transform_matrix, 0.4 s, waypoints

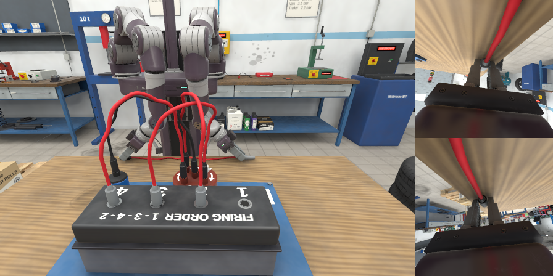R 270 -170 20, -1 -71 -71, 100 -1 -1, 21. L 270 316 19, 0 71 -70, -100 0 0, 20. Base. Camera 1003 199 425, -91 -3 -41, -3 100 -1
right matrix: 0.005 1.000 -0.013 0.270 0.707 -0.013 -0.707 -0.170 -0.707 -0.005 -0.707 0.020; gripper: 0.021
left matrix: 0.001 -1.000 -0.004 0.270 -0.704 -0.003 0.710 0.316 -0.710 0.002 -0.704 0.019; gripper: 0.020
base: 0.000 0.000 0.000

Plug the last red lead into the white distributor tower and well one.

right matrix: 0.008 1.000 -0.010 0.270 0.709 -0.013 -0.705 -0.171 -0.705 -0.001 -0.709 0.026; gripper: 0.000
left matrix: 0.008 -1.000 -0.009 0.271 -0.704 -0.012 0.710 0.317 -0.710 0.001 -0.705 0.026; gripper: 0.000
